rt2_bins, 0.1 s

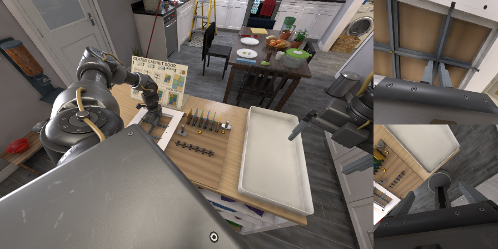R 456 -24 1305, 0 0 -100, 0 -100 0, 110. L 361 636 911, 0 0 -100, 88 47 0, 15. Base. Head 48 50. Camera 102 58 1613, 43 48 -77, 74 -67 0

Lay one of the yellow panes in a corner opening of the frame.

0 128 128 128 128 128 128 0 128 128 131 128 128 128 220 128 128 128 128 128
